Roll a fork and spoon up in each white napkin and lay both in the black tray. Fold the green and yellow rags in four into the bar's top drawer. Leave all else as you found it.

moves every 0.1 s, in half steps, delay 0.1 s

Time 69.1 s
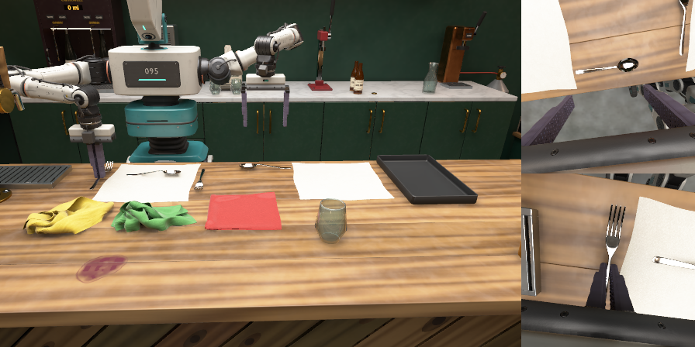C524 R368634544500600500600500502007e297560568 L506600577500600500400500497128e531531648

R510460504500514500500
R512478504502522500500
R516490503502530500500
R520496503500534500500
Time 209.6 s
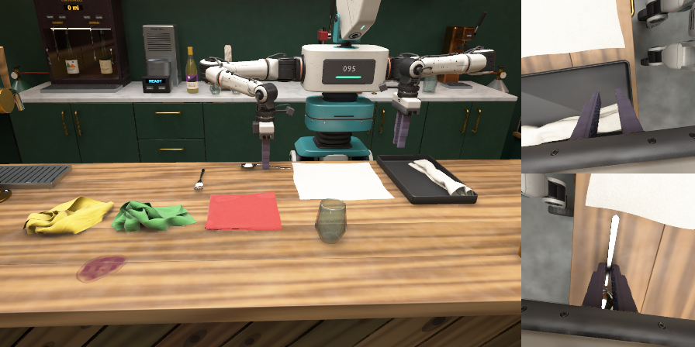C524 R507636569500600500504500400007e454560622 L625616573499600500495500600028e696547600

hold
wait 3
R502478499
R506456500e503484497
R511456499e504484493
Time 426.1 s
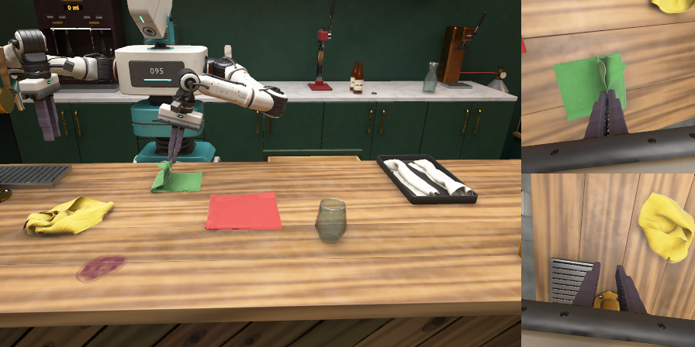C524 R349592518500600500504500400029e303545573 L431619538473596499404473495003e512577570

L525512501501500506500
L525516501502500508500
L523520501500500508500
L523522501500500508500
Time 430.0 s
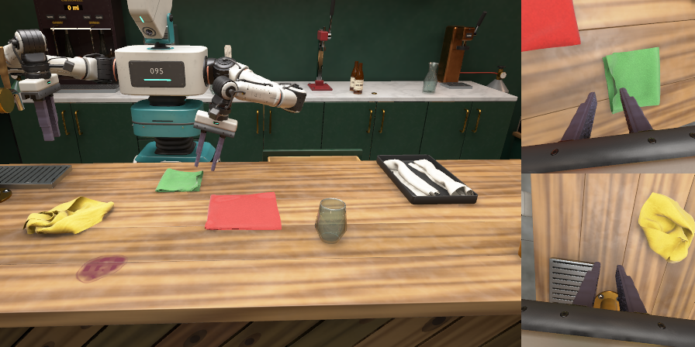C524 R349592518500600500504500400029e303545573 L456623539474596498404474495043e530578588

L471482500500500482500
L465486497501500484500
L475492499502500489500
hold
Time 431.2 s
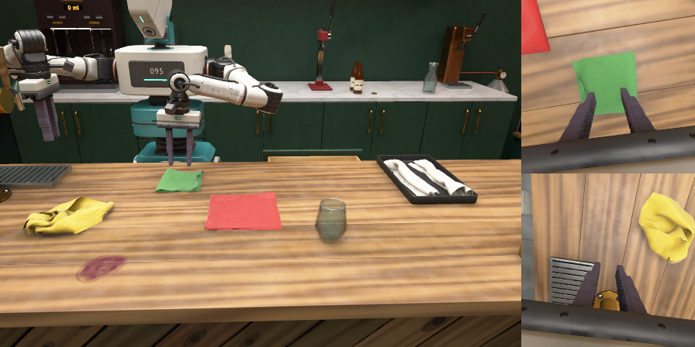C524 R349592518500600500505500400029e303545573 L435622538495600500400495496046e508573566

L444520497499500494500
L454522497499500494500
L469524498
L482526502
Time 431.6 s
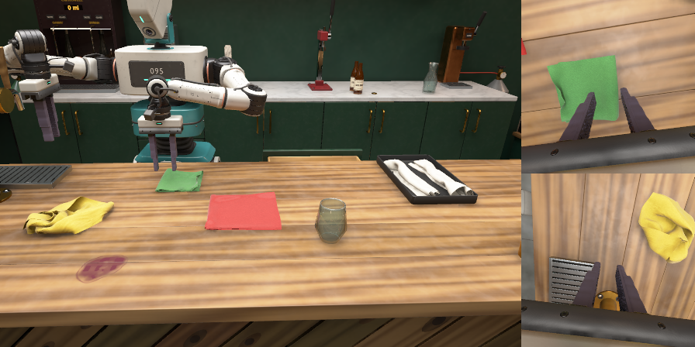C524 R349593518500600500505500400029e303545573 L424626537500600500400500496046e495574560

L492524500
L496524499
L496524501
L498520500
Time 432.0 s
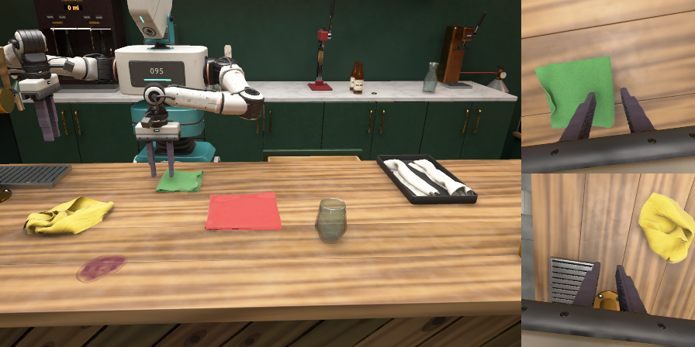C524 R349593518500600500505500400029e303545573 L422632537500600500400500496046e493576560

L500518500
L500516500
L500510500
hold
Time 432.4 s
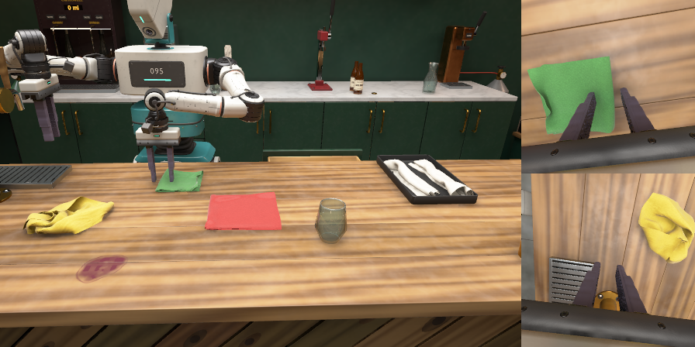C524 R349593518500600500505500400029e303545573 L422636538500600500400500496046e493579560

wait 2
L500502500
L500504500
L500506500
L502506500
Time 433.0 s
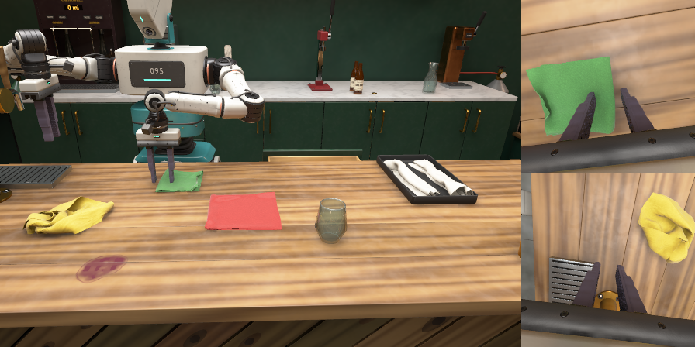C524 R349593518500600500505500400029e303545573 L422636537500600500400500496046e493579560

hold
L500504500
hold
L502506500
L502506500500500500493
L502504500
L504504499500500500487
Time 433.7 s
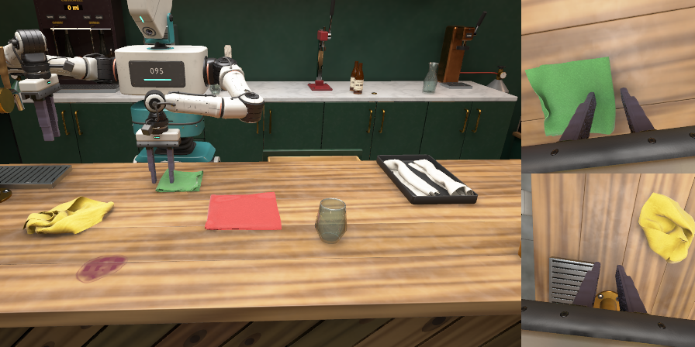C524 R349593518500600500505500400029e303545573 L422637537500600500400500496046e493579560

L506504501
L510504500500500500482
L508504500
R500500500 L508504500502500502493
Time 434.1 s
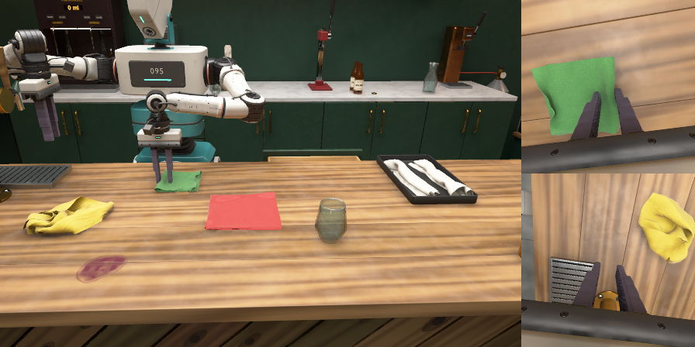C524 R349593518500600500505500400029e303545573 L423637537500600499400500496027e494579561

L511506502
L511506502500500500494
L513506502
L513506502500500500494
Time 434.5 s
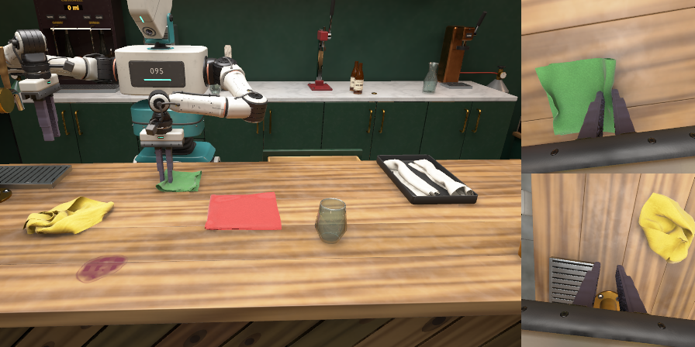C524 R349593518500600500505500400029e303545573 L425637538499600500400499496015e496579561

L511506502
L508506500502500500495
L506508501502500498495
L504506501
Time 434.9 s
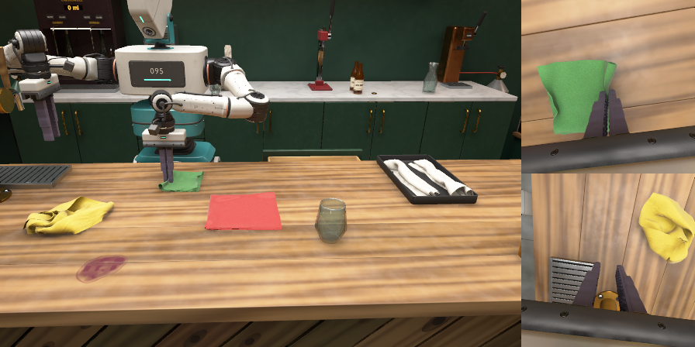C524 R349593518500600500505500400029e303545573 L427637538499600500400499496004e497579562

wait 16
L504504501
L504502501
L506492501
L508480500
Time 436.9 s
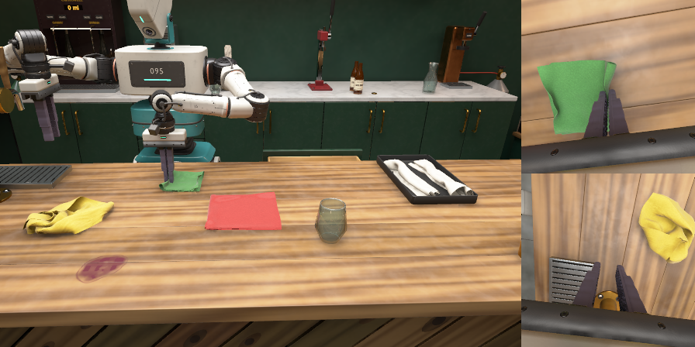C524 R349593518500600500505500400029e303545573 L427637538500600500400500496004e497579562

L510468500
L512462500
L516460501
L518460500e519466502
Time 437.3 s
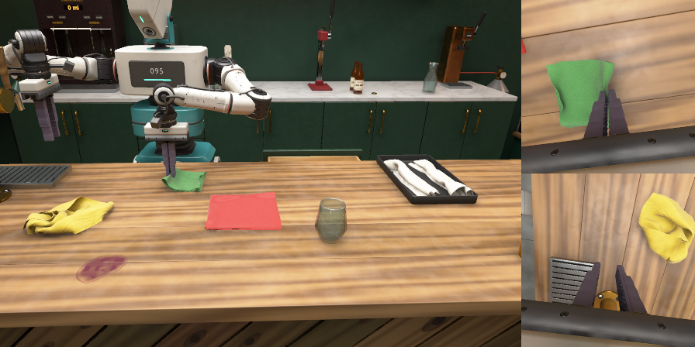C524 R349593518500600500505500400029e303545573 L429630538500600500400500496004e499576562

L523458503e519456502
L525458503e522462506
L527458503e524462509
L527460505e522458510
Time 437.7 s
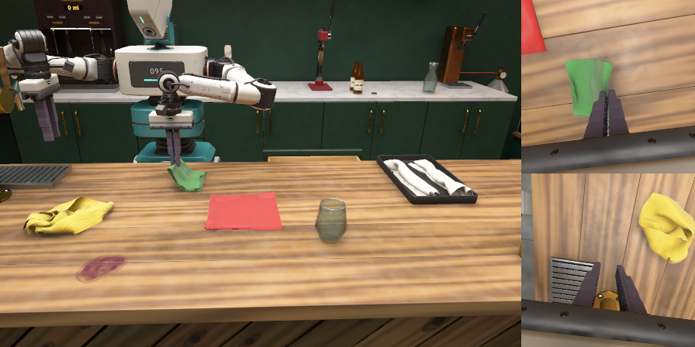C524 R349593518500600500505500400029e303545573 L434621538500600500400500496004e503569563

L529460504e523464512
L529460504e524466516
L531460504e526464517
L534462505e524470518
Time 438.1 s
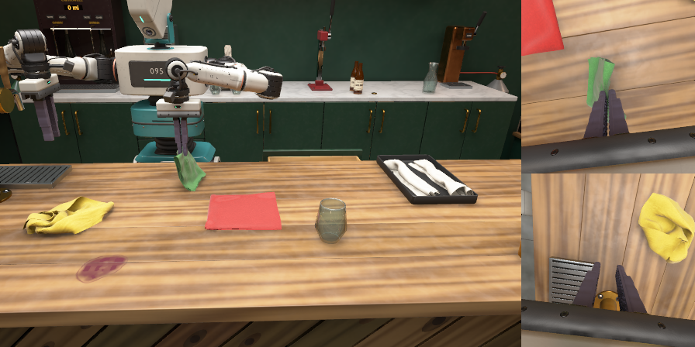C524 R349593518500600500505500400029e303545573 L441612539500600500400500496004e509560566

L534462505e526478519
L534466505e522474520
L521480504
hold
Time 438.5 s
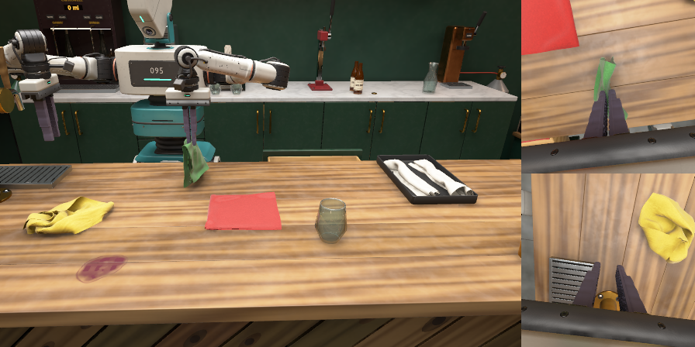C524 R349593518500600500505500400029e302545573 L448604540500600500400500496004e515554570

L500498500
hold
hold
hold
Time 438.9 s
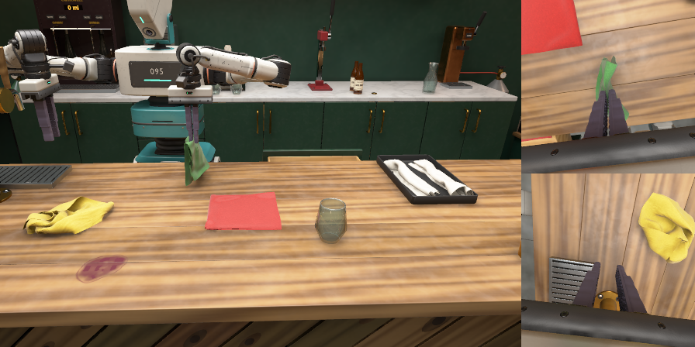C524 R349593518500600500505500400029e303545573 L449603540500600500400500496004e515553571

hold
hold
hold
hold
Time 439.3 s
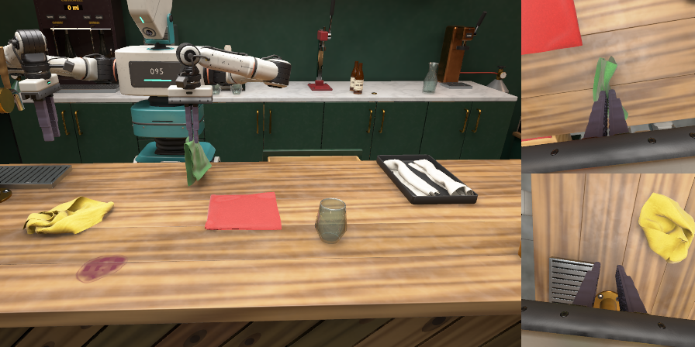C524 R349593518500600500505500400029e303545573 L449603540500600500400500496004e515553571

hold
hold
hold
hold
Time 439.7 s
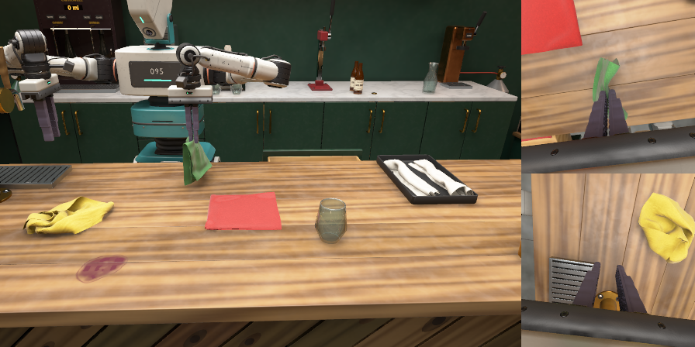C524 R349593518500600500505500400029e303545573 L449603540500600500400500496004e515553571

hold
hold
hold
hold
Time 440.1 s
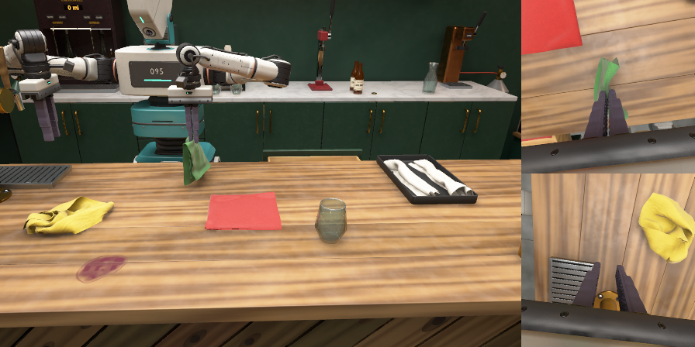C524 R349593518500600500505500400029e303545573 L449603540500600500400500496004e515553571

hold
hold
hold
hold
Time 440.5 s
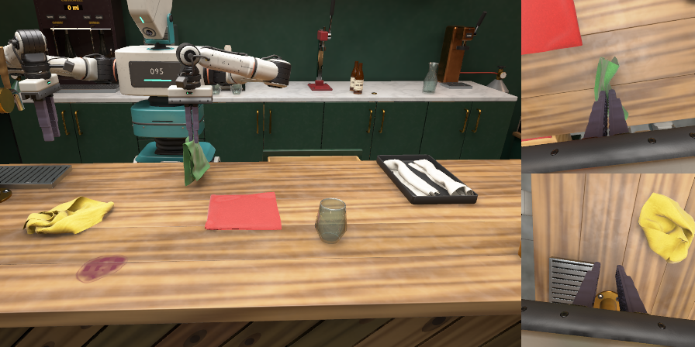C524 R349593518500600500505500400029e303545573 L449603540500600500400500496004e515553571

hold
hold
hold
hold
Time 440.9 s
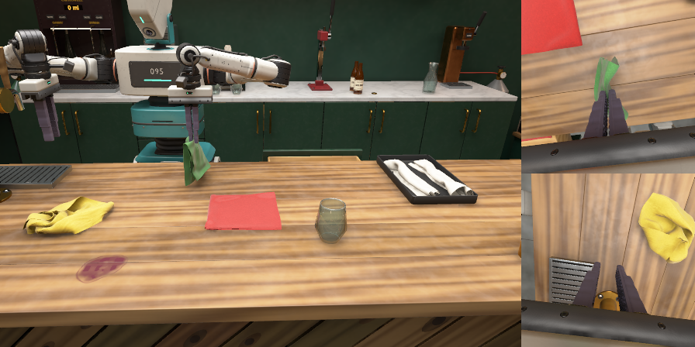C524 R349593518500600500505500400029e303545573 L449603540500600500400500496004e515553571

L529500504
L561498510
L574498513
L575498515
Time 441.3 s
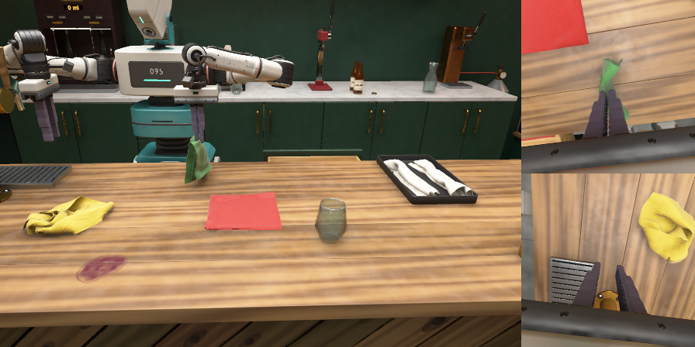C524 R349593518500600500505500400029e303545573 L455603541500600500400500496004e520554575

L573498516
L571498518
L571498520
L574498522502498500500
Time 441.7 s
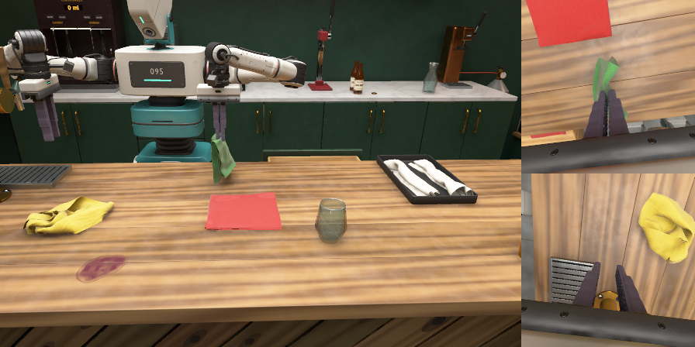C524 R349593518500600500505500400029e303545573 L472602545500600500400500496004e531556587

L574500522
L574500522e531502563
L574498524500500498500e527500564
L574498524e526504566
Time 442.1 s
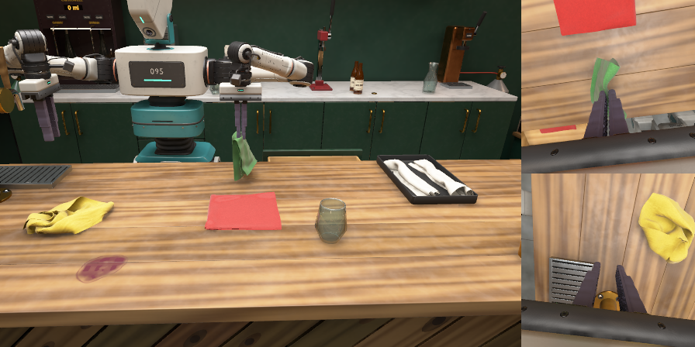C524 R349593518500600500505500400029e303545573 L488602550499600500400499495004e539558601

L577500525
L577500527
L577500529
L578500533
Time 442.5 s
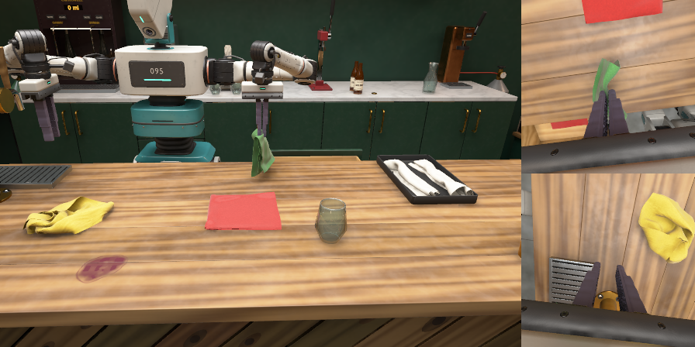C524 R349593518500600500505500400029e303545573 L505602556500600500400500495004e544559615

L579500537
L581500538
L579500539
L577498539
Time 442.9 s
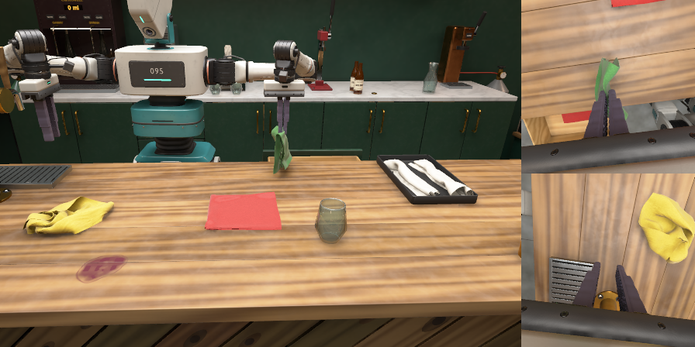C524 R349593518500600500505500400029e303545573 L523602563500600500400500495004e545560630

L577498539
L576500542
L572500542
L570500543
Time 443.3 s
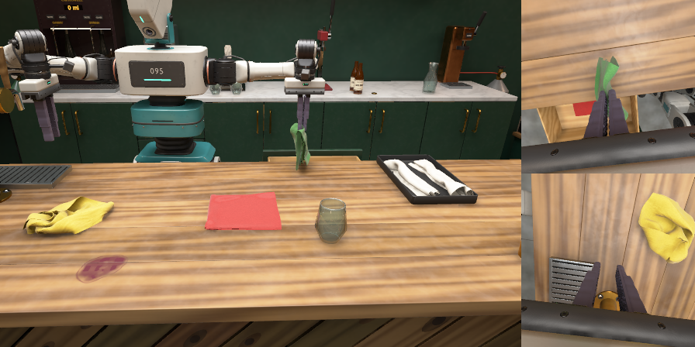C524 R349593518500600500505500400029e302545573 L540602572499600500400499495004e545561642

Re500500500 L566500544e490482543
L564500542e488472543
L564500542e488470539
L562500544e485464538
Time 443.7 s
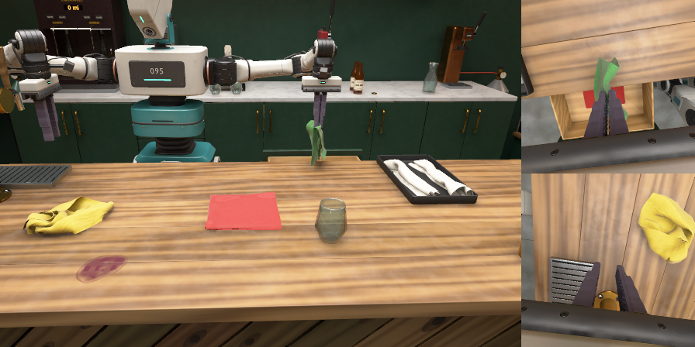C524 R349593518500600500505500400029e303545573 L555602582500600500400500495004e542558652

L561502547e484460534
L559502547e485464528
L556502546e488474521
L556502546
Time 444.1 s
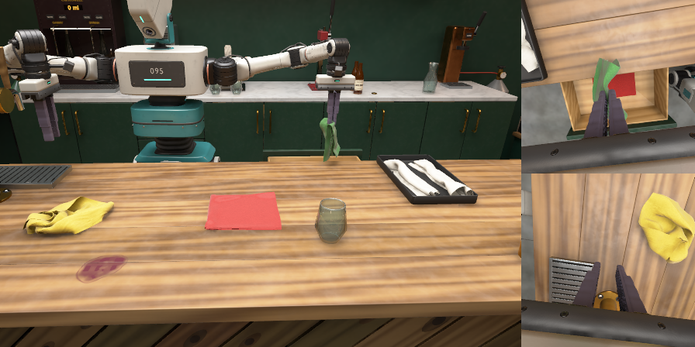C524 R349593518500600500505500400029e302545573 L569602592500600500400500495004e539550659

L554502546
L550504547
L549508549
L549514551
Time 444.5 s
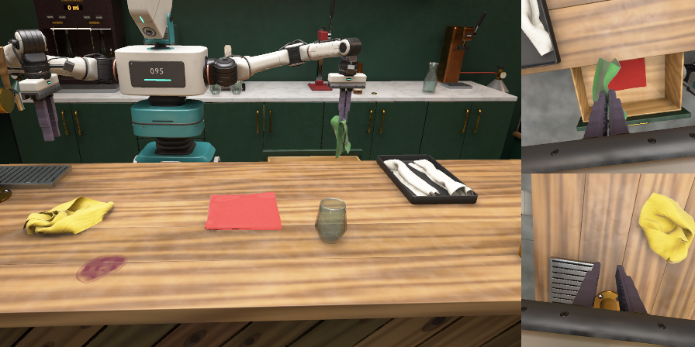C524 R349593518500600500505500400029e303545573 L581603603500600500400500495004e538548662

L547522552
L543528550
L537534543
L531538532
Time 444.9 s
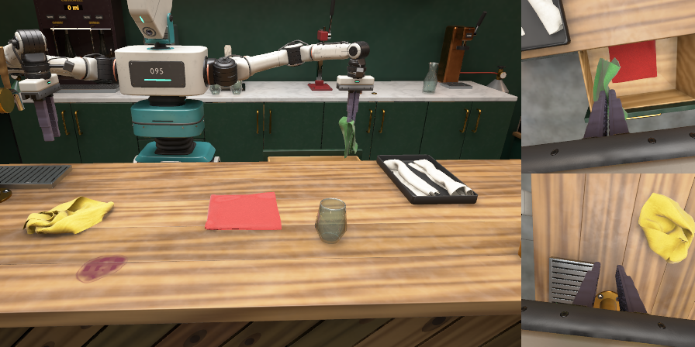C524 R349593518500600500505500400029e303545573 L591607614500600500400500495004e537549665

L522546518
L514554509
L511564506
L511570506
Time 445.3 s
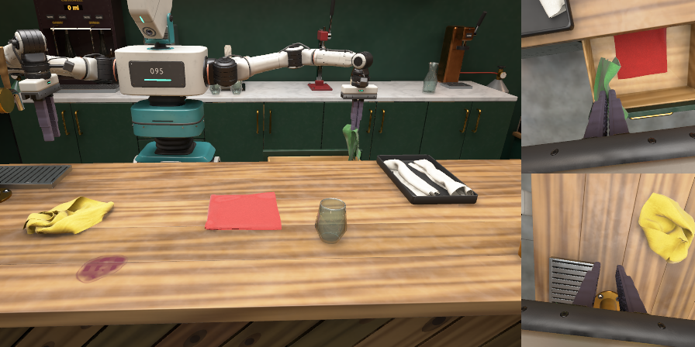C524 R349593518500600500505500400029e303545573 L596618619500600500400500495004e537552665

L509572504
L504568501
L502562500
L500556500
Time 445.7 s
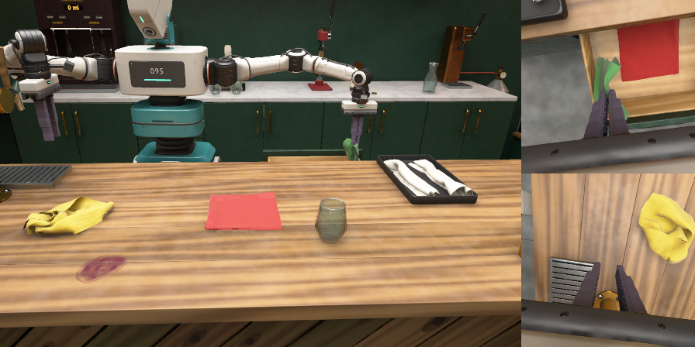C524 R349593518500600500505500400029e303545573 L598634620500600500400500495004e538556663

L500552500
L500550500
L500548500
L500542500
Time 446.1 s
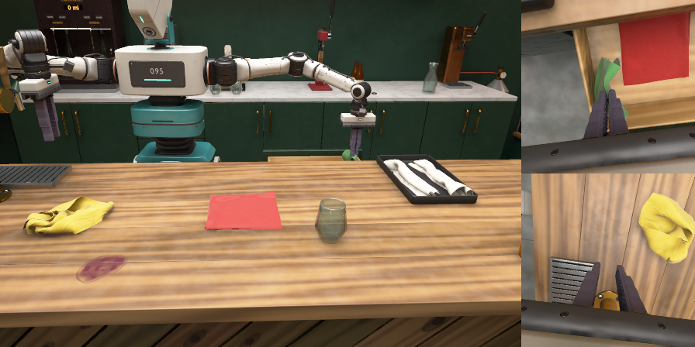C524 R349593518500600500505500400029e303545573 L598646620500600500400500495004e539559662

L500524500
hold
hold
hold
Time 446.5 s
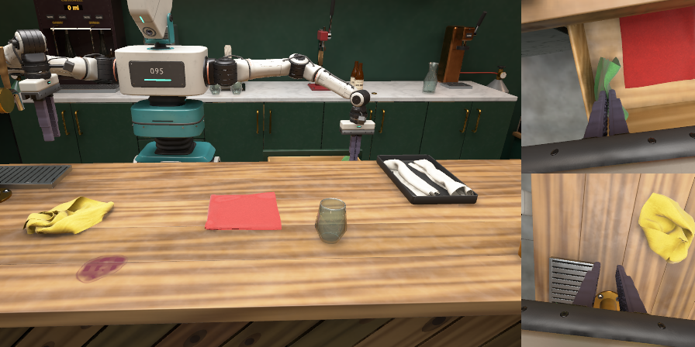C524 R349593518500600500505500400029e303545573 L598652620500600500400500495004e540560660

hold
hold
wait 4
L493514497500500498500
L487526495499500496500
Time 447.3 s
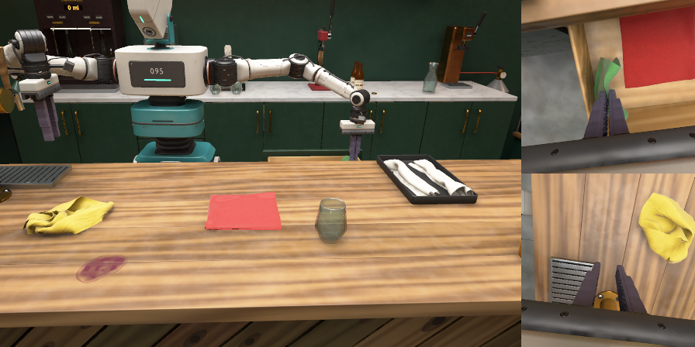C524 R349593518500600500505500400029e303545573 L598652620500600500400500495004e540560660

L485528495501500494500e493506516
L483524497500500490500
L484522499500500490500
L482522500500500490500
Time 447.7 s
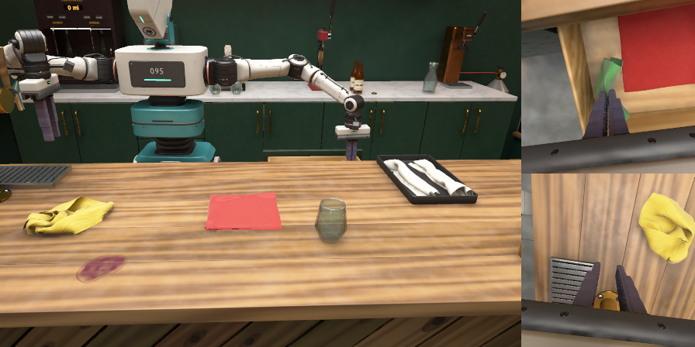C524 R349593518500600500505500400029e303545573 L595657619506600500400506495004e538561663

L480524500502500487500
L478524501501500485500
L473524499501500485500
L473526499501500485500
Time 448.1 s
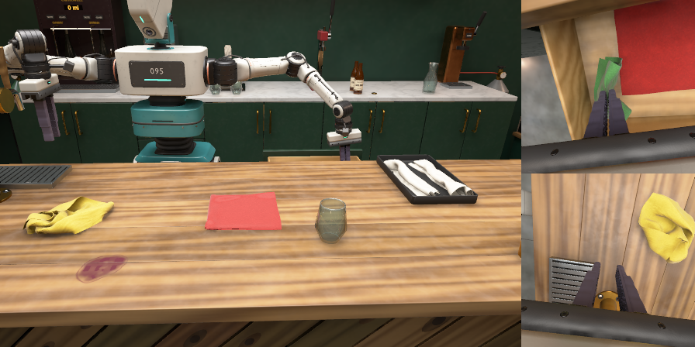C524 R349593518500600500505500400029e303545573 L591663619515599501401515495004e537559667

L473526497499500486500
L471524498499500486500
L471522500501500485500
L471522500501500485500
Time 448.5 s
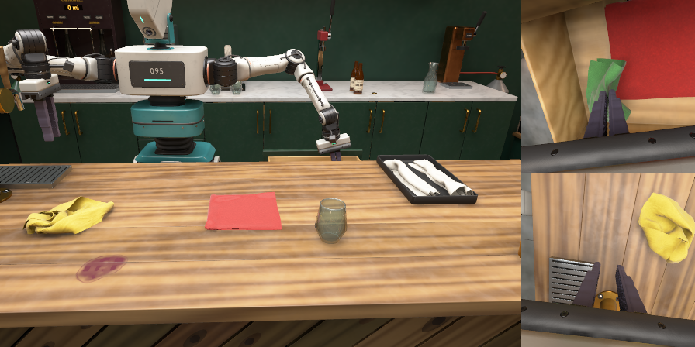C524 R349593518500600500505500400029e303545573 L585668619526596501404526495004e536557668

L473522497501500485500e499512504
L473520497501500485500
L475518499501500484500
L479516498501500485500
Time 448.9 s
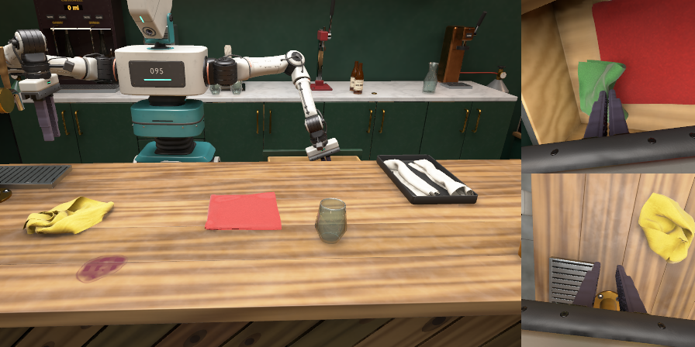C524 R349592518500600500505500400029e303545573 L578673618537593502407537496004e536559669

L482514500500500488500
L482514500500500490500
L484514499500500492500
L485512499500500492500
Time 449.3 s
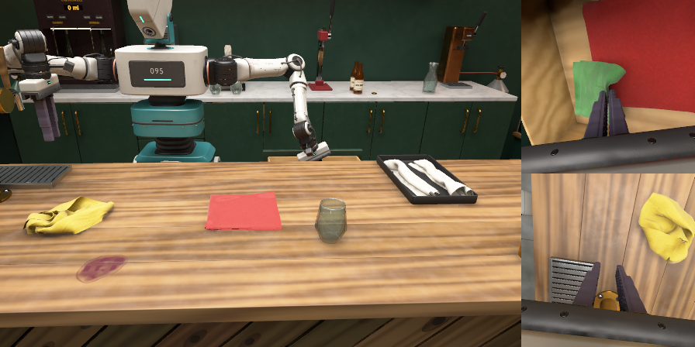C524 R349593518500600500505500400029e303545573 L574676618547588502412547496004e536562668

L485510499500500492500
L488508500500500492500
L494506499
hold
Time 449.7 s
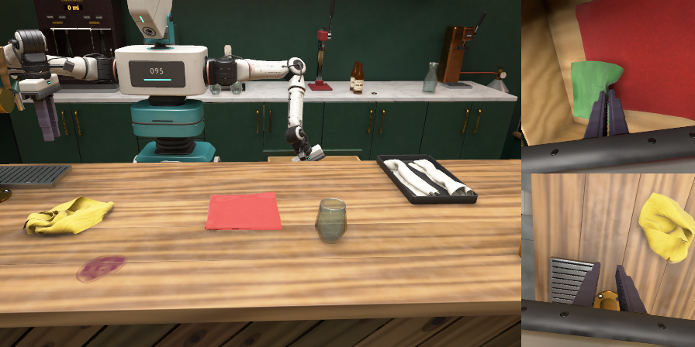C524 R349593518500600500505500400029e302545573 L571679618552585503415552496004e537565667

hold
hold
hold
L492500500
L482502500500500498500
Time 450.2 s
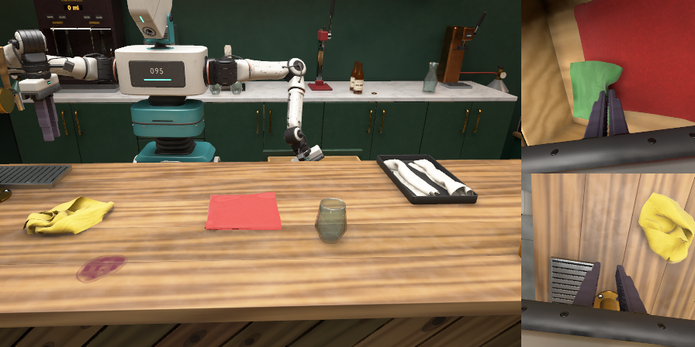C524 R349593518500600500505500400029e302545573 L571679618553585502415553496004e537566666

L480502500
L484500499
L489500498
hold
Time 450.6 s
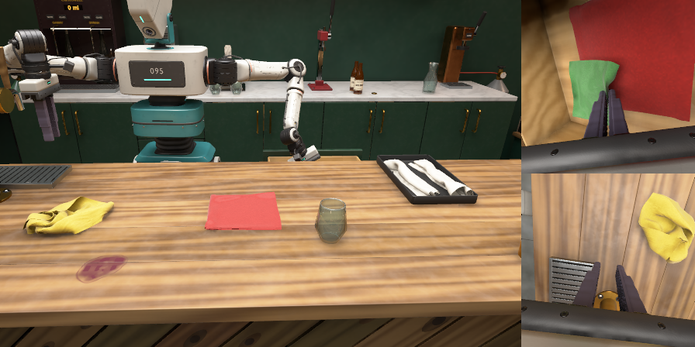C524 R349593518500600500505500400029e303545573 L567679618553585502415553496004e537566666

hold
hold
L500500500500500500518
hold
hold
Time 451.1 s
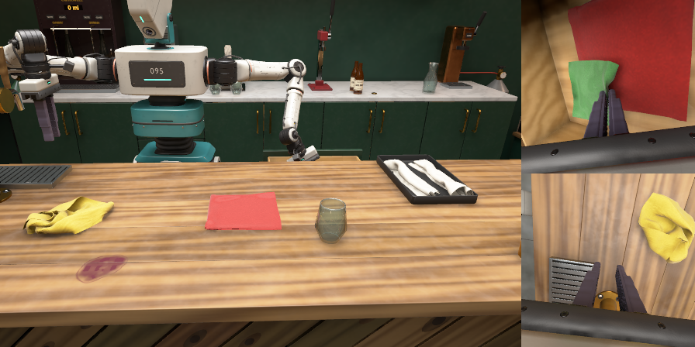C524 R349593518500600500505500400029e303545573 L566679618553585502415553496005e537566666

hold
hold
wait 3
L492500500500500502500e497502507
L484498499501500504500
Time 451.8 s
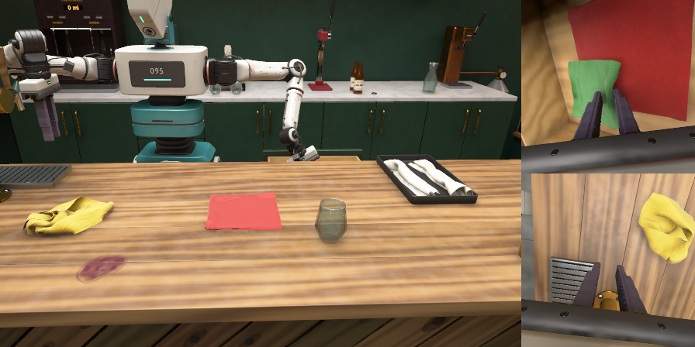C524 R349593518500600500505500400029e303545573 L566679618553585502415553496022e537566666

L479494498501500506500
L480492500501500506500
L478492501499500506500
L475490499500500508500
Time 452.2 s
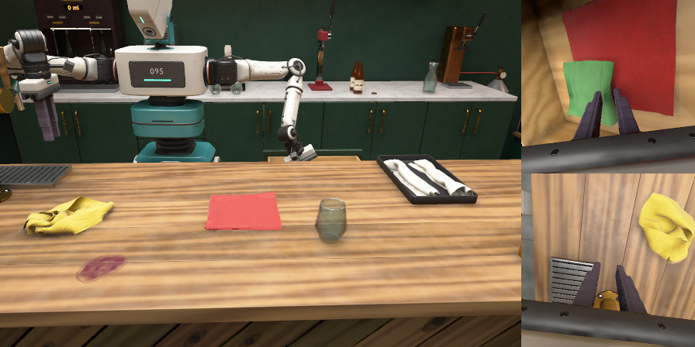C524 R349593518500600500505500400029e303545573 L561678618550587503413550496022e536566667

L480486500500500508500
L484482499500500510500
L492476500499500516500
L498466500500500520503
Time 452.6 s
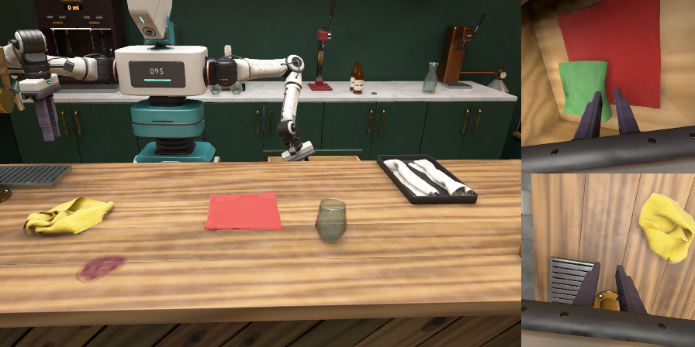C524 R349593518500600500505500400029e303545573 L557674617542591502410542496022e535563670

L502456502500500520500e483464526
L506452501498500521504e482466522
L516450501498500521500e485466515
L527450501500500518505e487474515
